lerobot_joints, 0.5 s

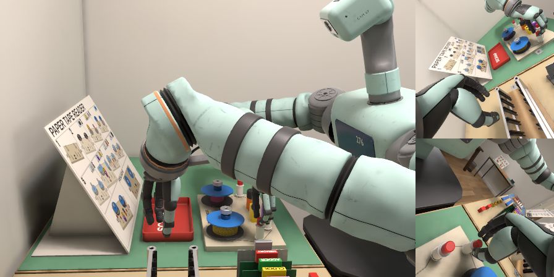R joints 83 48 -62 129 108 -68 8, 341 19 70, 0 6 -100, -27 96 5, 21, tips 13 22 104, 20 56 106, 5 56 105. L joints 80 81 -46 97 141 -86 -10, 545 251 171, 0 1 -100, -35 94 1, 33, tips 13 -17 104, 18 -62 105, 3 -62 105. Torso joints 144. Base. Camera 530 802 438, -9 -97 -25, -100 8 3
{"right_j1.pos": 83.1, "right_j2.pos": 47.8, "right_j3.pos": -61.6, "right_j4.pos": 128.9, "right_j5.pos": 108.0, "right_j6.pos": -68.5, "right_j7.pos": 8.3, "right_grip.pos": 26, "right_thumb_x.pos": 12.6, "right_thumb_y.pos": 22.3, "right_thumb_z.pos": 104.4, "right_index_x.pos": 19.8, "right_index_y.pos": 55.9, "right_index_z.pos": 105.7, "right_middle_x.pos": 5.4, "right_middle_y.pos": 56.3, "right_middle_z.pos": 105.0, "left_j1.pos": 79.9, "left_j2.pos": 80.6, "left_j3.pos": -46.3, "left_j4.pos": 96.7, "left_j5.pos": 140.6, "left_j6.pos": -85.6, "left_j7.pos": -9.6, "left_grip.pos": 41, "left_thumb_x.pos": 13.1, "left_thumb_y.pos": -16.7, "left_thumb_z.pos": 104.3, "left_index_x.pos": 18.0, "left_index_y.pos": -62.3, "left_index_z.pos": 105.3, "left_middle_x.pos": 3.2, "left_middle_y.pos": -62.5, "left_middle_z.pos": 105.3, "t1.pos": 144.0, "forward.pos": 0.0, "left.pos": 0.0, "turn_left.pos": 0.0}

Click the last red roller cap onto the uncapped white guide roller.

{"right_j1.pos": 88.7, "right_j2.pos": 43.6, "right_j3.pos": -63.9, "right_j4.pos": 126.1, "right_j5.pos": 109.5, "right_j6.pos": -70.8, "right_j7.pos": 13.3, "right_grip.pos": 26, "right_thumb_x.pos": 12.8, "right_thumb_y.pos": 21.8, "right_thumb_z.pos": 104.4, "right_index_x.pos": 19.7, "right_index_y.pos": 55.9, "right_index_z.pos": 105.7, "right_middle_x.pos": 5.4, "right_middle_y.pos": 56.2, "right_middle_z.pos": 105.0, "left_j1.pos": 80.0, "left_j2.pos": 80.5, "left_j3.pos": -46.3, "left_j4.pos": 96.7, "left_j5.pos": 140.5, "left_j6.pos": -85.6, "left_j7.pos": -9.5, "left_grip.pos": 41, "left_thumb_x.pos": 13.2, "left_thumb_y.pos": -16.6, "left_thumb_z.pos": 104.3, "left_index_x.pos": 18.0, "left_index_y.pos": -62.4, "left_index_z.pos": 105.2, "left_middle_x.pos": 3.3, "left_middle_y.pos": -62.6, "left_middle_z.pos": 105.3, "t1.pos": 144.1, "forward.pos": 0.0, "left.pos": -0.2, "turn_left.pos": 0.0}
